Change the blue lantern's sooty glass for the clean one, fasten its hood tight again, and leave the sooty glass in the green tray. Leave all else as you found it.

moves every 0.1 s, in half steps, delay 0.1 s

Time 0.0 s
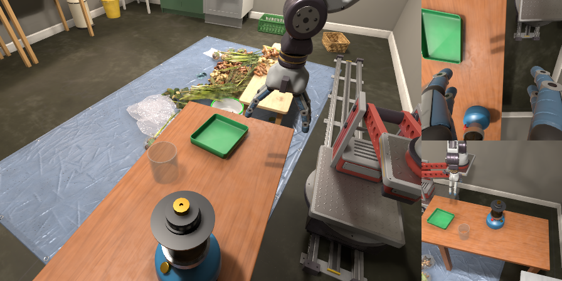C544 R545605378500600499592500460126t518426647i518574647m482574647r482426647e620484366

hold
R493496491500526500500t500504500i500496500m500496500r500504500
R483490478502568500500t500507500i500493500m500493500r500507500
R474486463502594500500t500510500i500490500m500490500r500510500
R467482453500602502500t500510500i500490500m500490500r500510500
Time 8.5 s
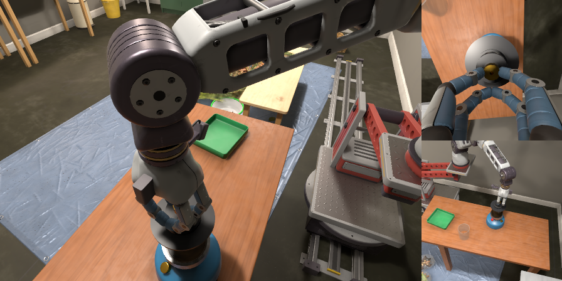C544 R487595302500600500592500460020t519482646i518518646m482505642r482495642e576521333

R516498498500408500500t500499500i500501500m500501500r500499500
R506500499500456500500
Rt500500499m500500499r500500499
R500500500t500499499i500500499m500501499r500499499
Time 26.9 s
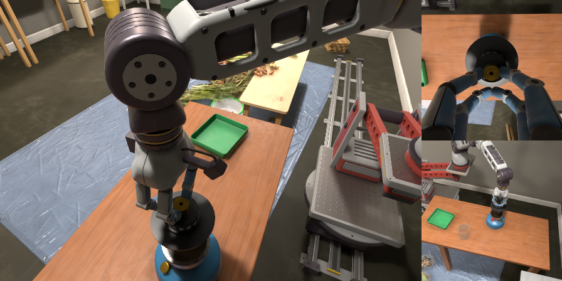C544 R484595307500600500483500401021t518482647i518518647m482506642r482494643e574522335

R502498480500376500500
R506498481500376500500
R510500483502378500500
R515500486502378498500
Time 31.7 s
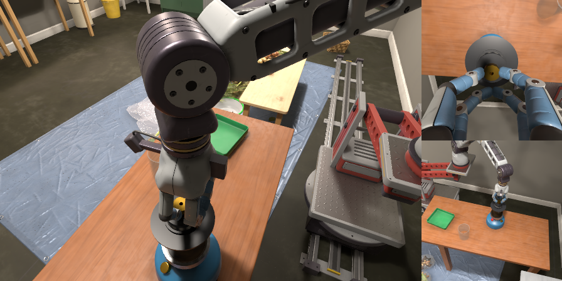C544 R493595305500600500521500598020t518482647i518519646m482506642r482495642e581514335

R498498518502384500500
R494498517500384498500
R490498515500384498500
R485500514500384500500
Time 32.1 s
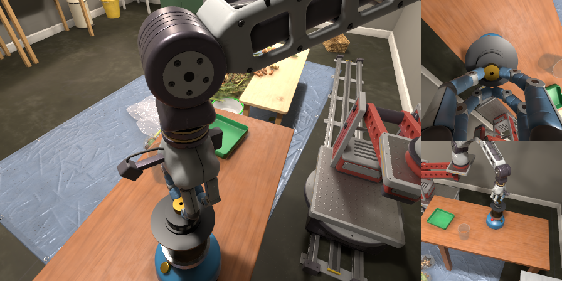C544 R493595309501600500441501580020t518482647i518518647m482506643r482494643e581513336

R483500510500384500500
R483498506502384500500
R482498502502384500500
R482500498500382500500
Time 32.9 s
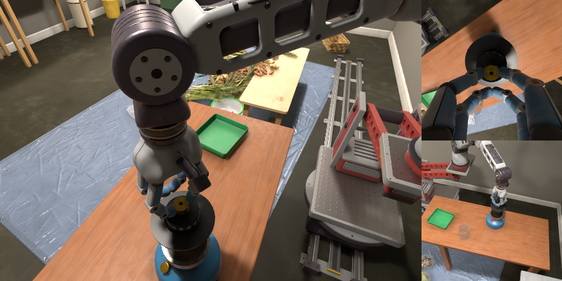C544 R485594309500600500437500423020t518482647i518518647m482506643r482494643e575520336

R492498483502384500500
R496500482502384500500
R500500482500384498500
R504500481500384498500
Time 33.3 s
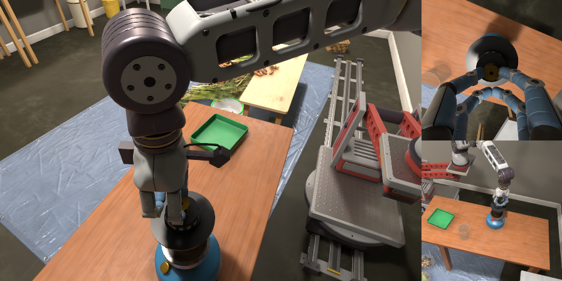C544 R484594306500600500506500400020t518482647i518518647m482506643r482494643e575522334

R508500483500384498500
R510498485500384500500
R513498488500384500500
R517496492500384500500
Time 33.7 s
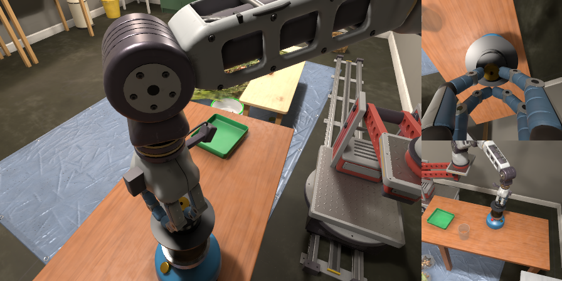C544 R486594302500600500579500439020t518482647i518518647m482506643r482494643e575522333

R517494494502384498500
R516492498502402500500
R508496501500446500500
R502498502500482500500
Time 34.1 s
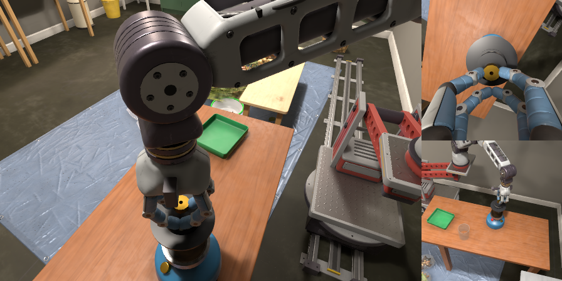C544 R490593301500600500600500509020t518482647i518518647m482506643r482494643e578518332

hold
hold
R502482502500502500500
R507466505500504500500
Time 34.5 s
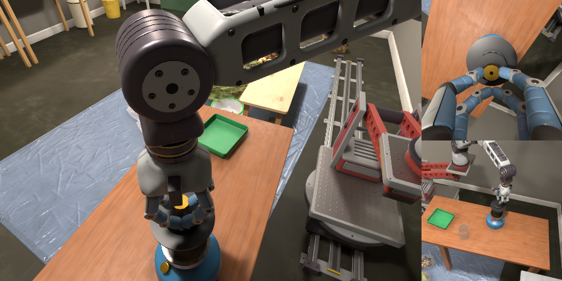C544 R490592301500600500599500512020t518482647i518518647m482506643r482494643e579518333

R522466516500504500500
R538480530500504500500
R558488546
R571496558500504500500
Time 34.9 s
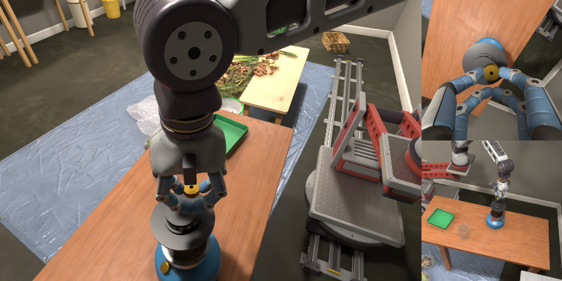C544 R495587306499600500600501509020t518482647i518518647m482506643r482494643e583512335

R579512561
R577532560500502498500
R566554553500504498500
R555574544
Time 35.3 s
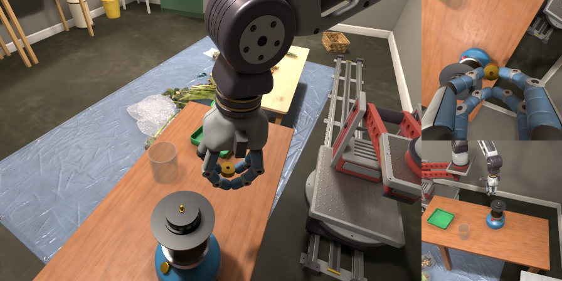C544 R513593320500600499600500506020t518482647i518518647m482506643r482494643e598496344

R542590531
R531600523502502500500t500515494i500481493
R522604516500504500500
R515606512500504500500
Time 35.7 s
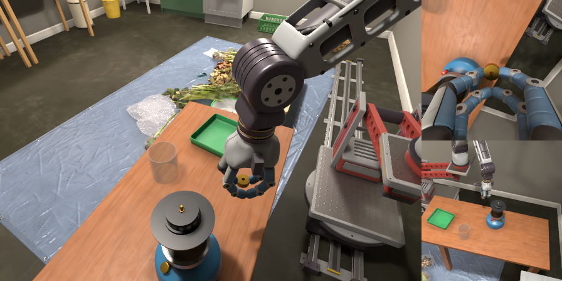C544 R520614326500600500600500504020t518482647i518519647m482506643r482494643e596498345

R511608509500504500500
R509608507
R505604506500504500500
R502596502
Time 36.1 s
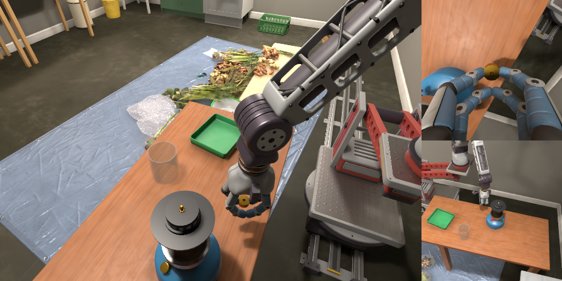C544 R522634327500600500600500502020t518482647i518519647m482506643r482494643e589504344

R502584502500504500500
R502568500
R500550500500504502500
R500534500
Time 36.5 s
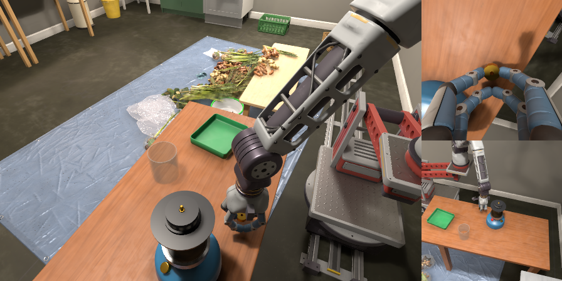C544 R522652328500600500600500499020t518482647i518519647m482506643r482494643e579514341

R500518500
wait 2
R500502500t500507498i500490497m500497499r500504499
Rt500501500i500499500m500499500r500501500
Rt500499500i500501500m500501500r500499500
hold
Rt500499500i500501500m500501500r500499500
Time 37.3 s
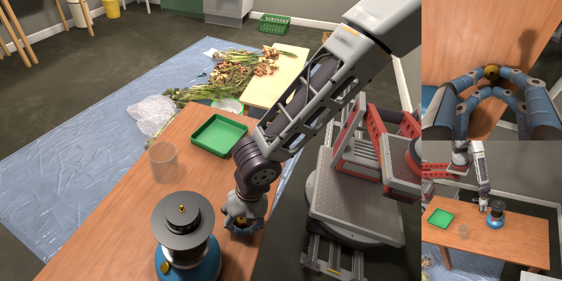C544 R522654328500600500600500498023t518481647i518520647m482507643r482493643e578516341

Rt500499500m500501500r500499500
Rt500495499i500504499m500505500r500495500
Rt500494500i500505500m500511502r500488502
Rt500496500i500503500m500512503r500487503
Rt500499500m500510503r500489503
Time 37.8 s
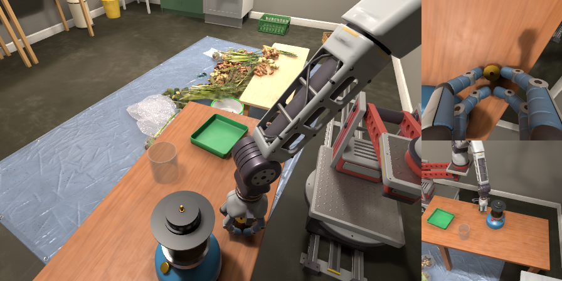C544 R522655328500600500600500498033t518476647i518524647m482514644r482486644e578516341

R500484500t500499500i500501500m500508502r500492502
R500456500t500496500i500505500m500509501r500491501
R498428500500498500500t500492500i500508500m500511500r500489500
R498410500t500490500i500510500m500512500r500488500
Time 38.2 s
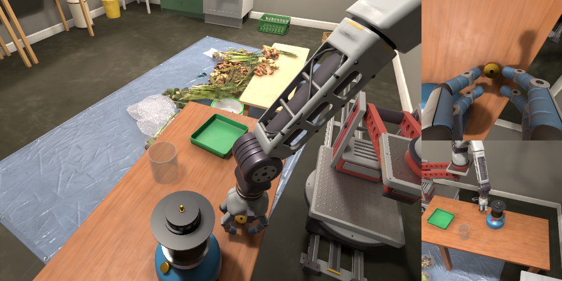C544 R522648328500600500600500499038t518473647i518527647m482525647r482475647e582511342

R498398500t500489500i500511500m500512500r500488500
R498394498t500492500m500509500r500491500
R496394496500498500500m500506500
R494396497
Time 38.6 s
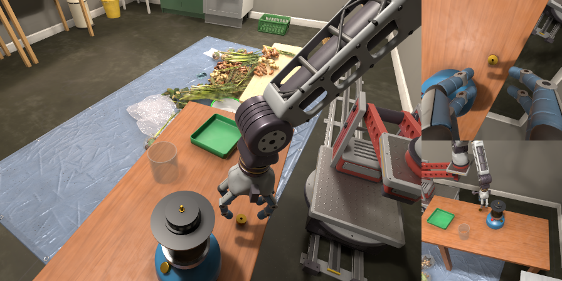C544 R522627327499600500600501500061t518461647i518538647m482538647r482462647e593500345

R491396495500498498500
R489396493500498498500
R483398490
R478404486500498500500
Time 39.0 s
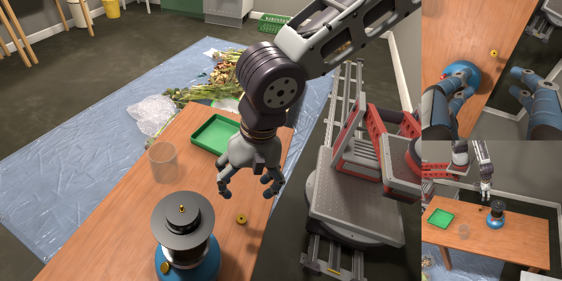C544 R520607326500600500600500501063t518460647i518539647m482540646r482461647e599496346

R472418481
R467436478502498500500
R459460473
R448480466500498500500
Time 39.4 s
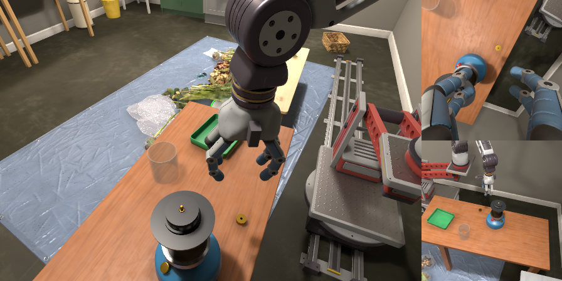C544 R513588322499600500600501503063t518460647i518539647m482540646r482460647e599496344

R435494459
R426500452500498500500
R426502452500498500500
R433504457
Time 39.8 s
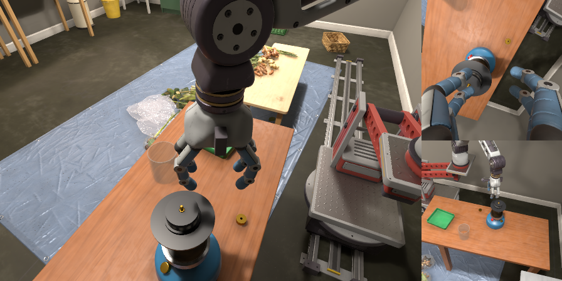C544 R499587312500600500600500504063t518460647i518539647m482540646r482460647e587507338

R448508468498498500500
R465518478
R481518488500498502500
hold
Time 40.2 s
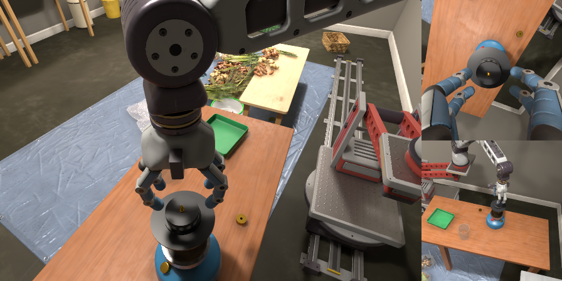C544 R490589306500600500600500505063t518460647i518539647m482540646r482460647e579516335

R498502498
hold
hold
R500524500t500501500i500499500m500499500r500501500
R500548500t500505499i500493499m500493499r500507499
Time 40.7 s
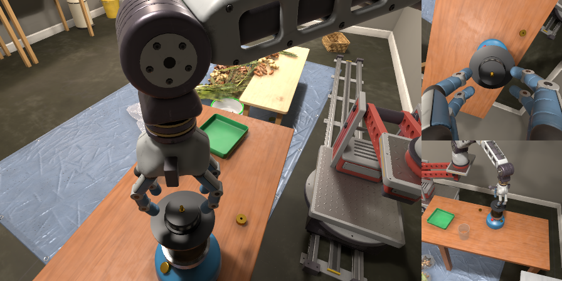C544 R489590306500600500600500506063t518460647i518539647m482540646r482460647e579517335

R500554500t500501500i500499500m500499500r500501500
R500540500t500503500i500496500m500496500r500504500
R498522500t500500501i500501500m500501500r500499500
R500508500
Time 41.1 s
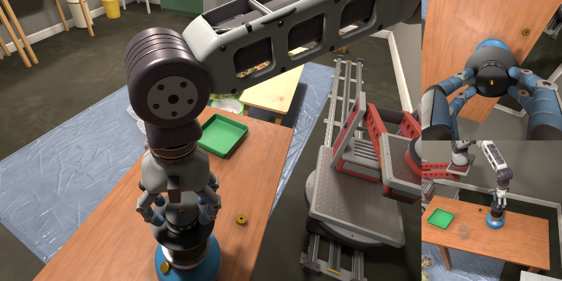C544 R489600306500600500600500506058t518463646i518536647m482537646r482464646e578518334

Rt500499500m500501500r500499500
Rt500502499i500498500m500498500r500502500
Rt500506499i500494500m500495500r500506500
Rt500509500i500491500m500491500r500509500
Rt500501500i500498500m500499500r500501500
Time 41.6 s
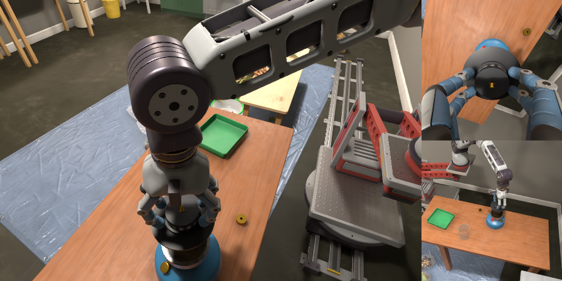C544 R489601306500600500600500506051t518467646i518533647m482534646r482467646e577518334

Rt500504499i500492498m500492499r500507499
Rt500509498i500485496m500486497r500513497
Rt500515496i500479494m500479494r500521494
Ri500481495m500482495
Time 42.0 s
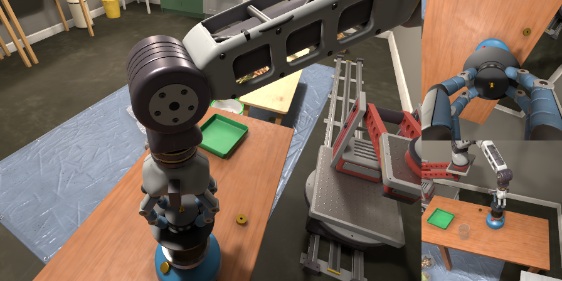C544 R489601306499600500600501506044t518470646i518529646m482529646r482470646e577518334

hold
Rr500518495
hold
R500494500
R500476500500502500500
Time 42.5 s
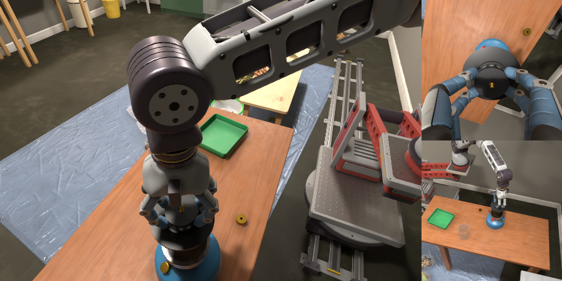C544 R489601306500600500600500506041t519471646i518529646m482528646r482471646e577518334

R500452500500504500500
R500434500500506500500
R500430502500506500500
R502440514500506500500
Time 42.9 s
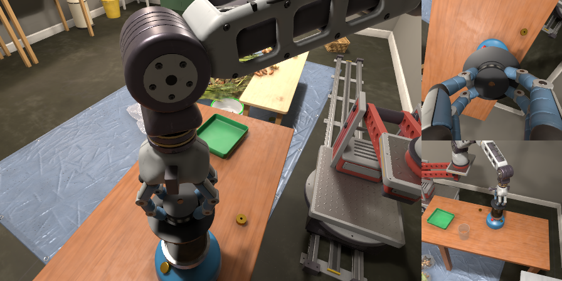C544 R489592306499600500600501503041t519471646i518529646m482528646r482471646e579517335

R504456532
R507474560500504498500
R510492583500506498500
R511512599500506500500
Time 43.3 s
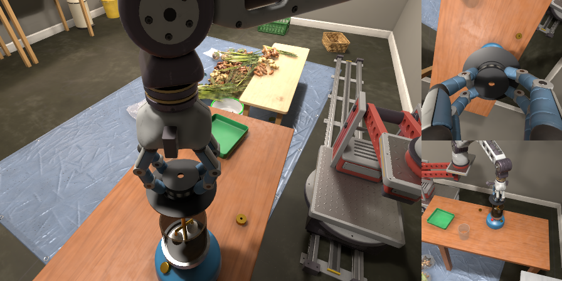C544 R490582315500600500600500499041t519471646i518529646m482528646r482471646e581512341

R514528601500506500500
R511550593500506500500
R509572581500504500500
R507588564500504500500
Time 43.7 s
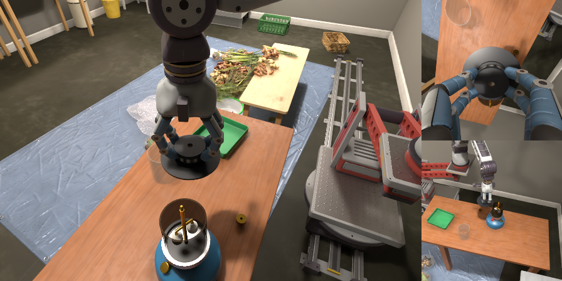C544 R492590335500600500600500495041t519471646i518529646m482528646r482471646e584508350

R505598548502506500500
R504606532502506500500
R503610524500504500500
R502610516500504500500
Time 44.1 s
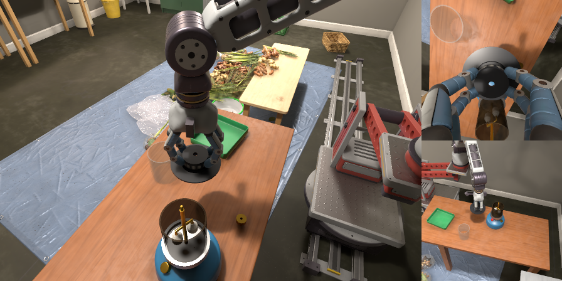C544 R493612345500600500600500491041t519471646i518528646m482528646r482471646e579512353

R501610512500506500500
R501608508500506502500
R501602506500504502500
R500586502500504500500
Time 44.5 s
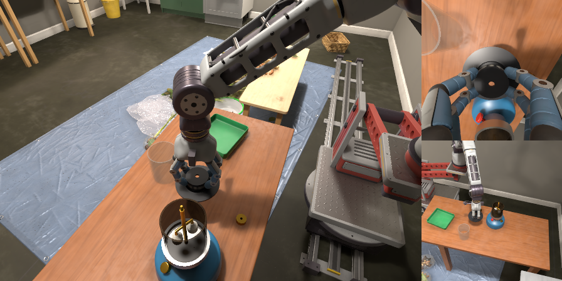C544 R493635347500600500599500487041t519471646i518528646m482528646r482471646e571521354

R500572500500506500500
R500552500500506502500
R500538500500504502500
R500518500500504500500
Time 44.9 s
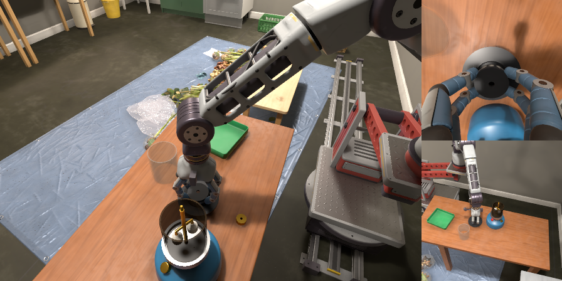C544 R493648347500600500599500484041t519471646i518528646m482528646r482471646e568527353

hold
R502502500500500500500
hold
Rt500509498i500486497m500487497r500514497
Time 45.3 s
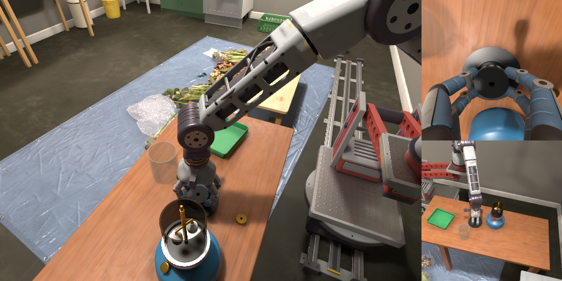C544 R493650347500600500598500482041t519471646i518528646m482528646r482472646e567528353

R500502500t500503499i500495499m500495499r500505499
Rt500499500i500501500m500501500r500499500
hold
Rt500499500m500501500
Ri500501500r500499500
R500496500t500499500i500501500m500501500r500499500
R500470500500496500500t500495500i500506500m500506500r500494500
R500438500500494500500t499489500i500510500m500511500r500490500
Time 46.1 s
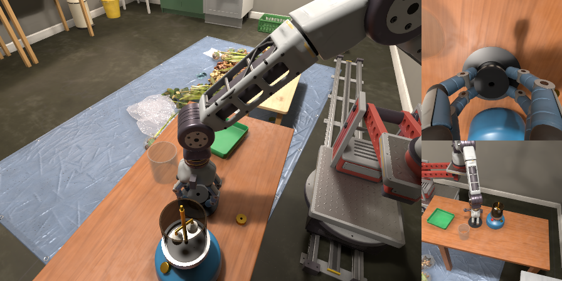C544 R493650347500600500598500483047t519468646i518531646m482531646r482469646e568527353

R500410496500492500500t499487501i500512501m500513501r500488501
R499396490500492500500t499488501i500512501m500512501r500488501
R498388482500492500500t500489500i500512500m500511500r500488500
R497390472500492500500t500490500i500512500m500511500r500488500
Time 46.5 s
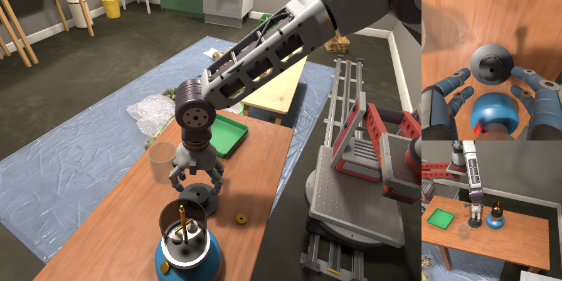C544 R493630346499600500599501488074t518454647i518544647m482545647r482456647e575517353

R495396458500492500500t500490500i500511500m500511500r500489500
R494404446500492498500t500494500i500507500
R492414432500492498500
R491424419500492500500
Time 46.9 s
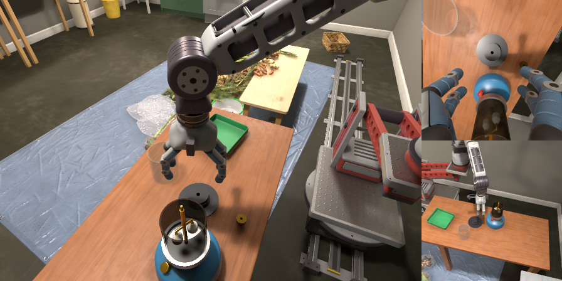C544 R492609336500600500600500494096t518444647i518556647m482556647r482444647e580511348

R490434411500492500500
R488444411500494500500
R488454417500494500500
R491464424500492500500
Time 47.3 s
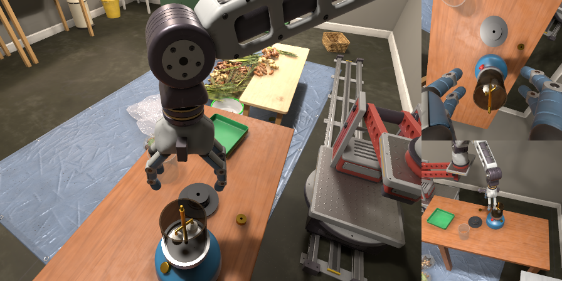C544 R490596320499600500600501499097t518443646i518556647m482557647r482443647e580512342

R493476440500492500500
R495488456500492498500
R495494476
hold
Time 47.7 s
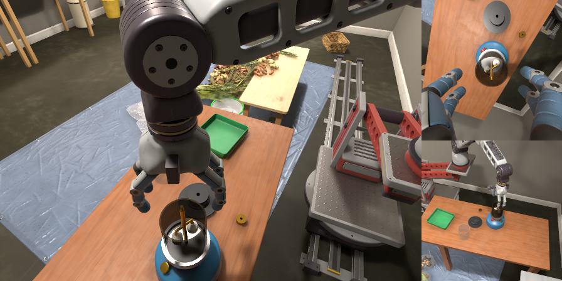C544 R489590306500600500600500506097t518443646i518556647m482557647r482443647e578517335

hold
hold
R500530500t500504500i500497500m500497500r500502500
R502560500t500505500i500498500m500498500
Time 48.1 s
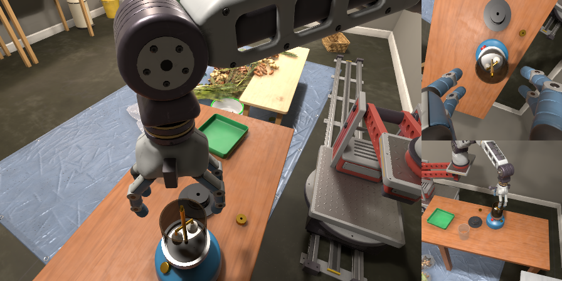C544 R489592306500600500600500506096t518444646i518556647m482557647r482443647e578518335

R502576500t500509501i500491501m500491501r500509501
R500570500t500501500i500499500m500498500r500501500
R500564500t500499500i500497500m500497500r500502500
R500548500t500504500i500490500m500490500r500509500
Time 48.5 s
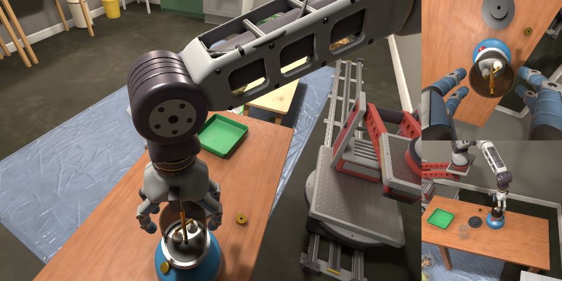C544 R489606306501600500600499506086t518450647i518551647m482552647r482448647e576520334

R500524500t500498500i500500499m500500499r500500499
Rt500498500i500503500m500503500
R500500500i500507499
Rt500502500i500498500m500498500r500502500
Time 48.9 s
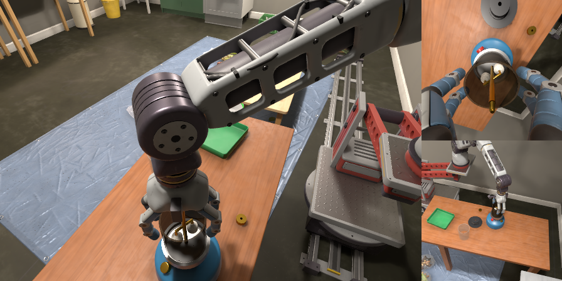C544 R489611306500600500600500506088t518447647i518551647m482552647r482449646e575521334

Rt500506500i500492500m500492500r500506500
Rt500507500i500489500m500489500r500505500
Ri500495500m500496500r500505500
Rt500502500i500496500m500496500r500505500
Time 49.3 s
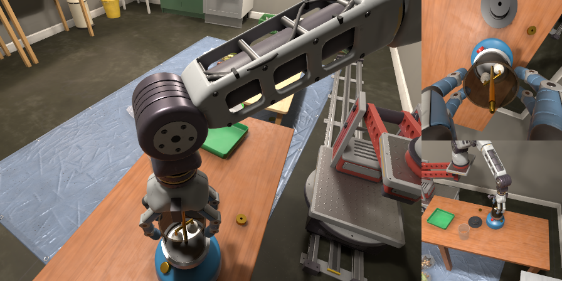C544 R489611306500600500600500506076t518453647i518545647m482544647r482453646e575521334

Rt501500500i500495500m500496500
Rt500506500i500487499m500487499r500513500
Rt500512499i500479497m500479497r500521498
Rt500513499i500478497m500479497r500522498
Rr500522497
Ri500480497
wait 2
R500478500500504500500
R500454500500508500500
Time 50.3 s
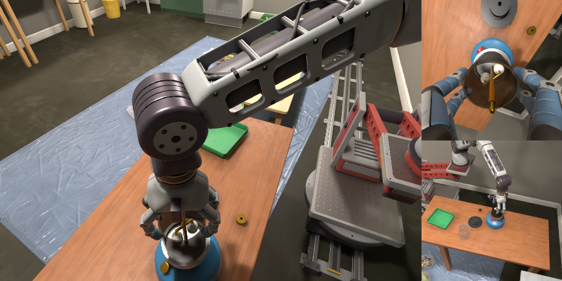C544 R489611306500600500600500505072t519454647i518542647m482542647r482455646e575521334

R500434500500510502500
R500426500500510500500
R500416500500512500500
R500412500500512500500
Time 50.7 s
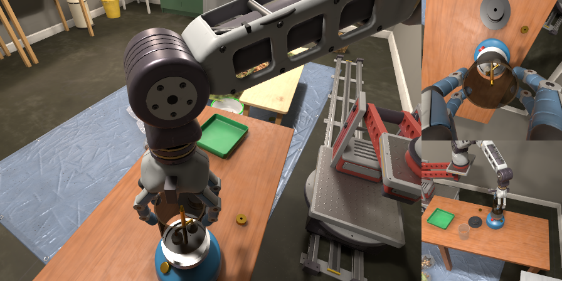C544 R489597306500600500600500498072t519454647i518542647m482542647r482455646e577518334

R502404500500510500500
R500404502500510500500
R501414506500510500500
R503432512500512500500
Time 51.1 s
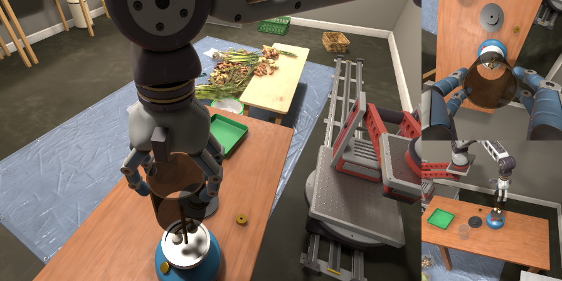C544 R489575306500600500599500489072t519454647i518542647m482542647r482455646e579516335

R508452531500512500500
R513468557500510500500
R515488583500510500500
R519506596500510500500
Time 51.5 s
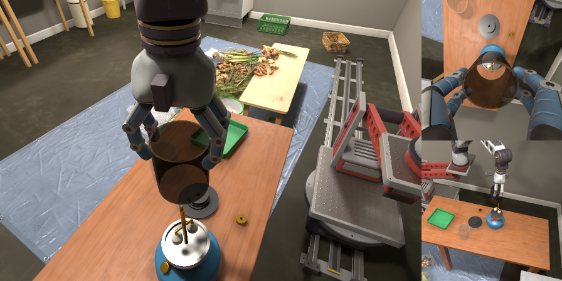C544 R491568317500600500598500481072t519454647i518542647m482542647r482455646e583510341

R522522604500510500500
R522532604500510500500
R522540602500510498500
R521546598500510498500
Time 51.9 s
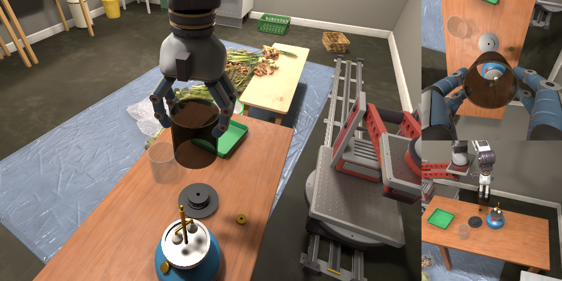C544 R495573337500600500597500475072t519454647i518542647m482542647r482455646e588503349

R521550596502510500500
R519554596502510500500
R519556594500512500500
R519558594500512500500
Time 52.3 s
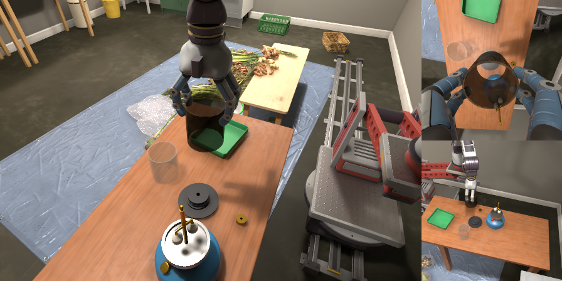C544 R499586360500600500594500466072t519454647i518542647m482542647r482455646e591500360

R521558592502510500500
R519560592502510500500
R518560591500510500500
R518560591500510500500
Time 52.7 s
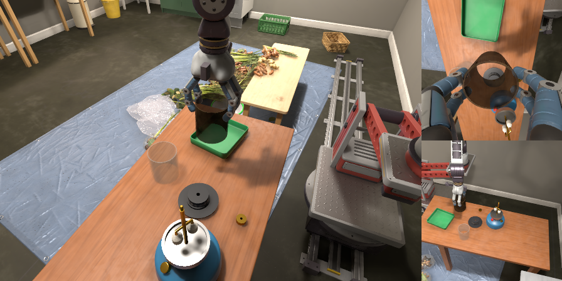C544 R503597377500600500592500460072t519454647i518542647m482542647r482455646e591501367

R520560590500510500500
R518562591502510500500
R518562589502512500500
R518560585500510500500t499512499i501480497m501480497r501522497
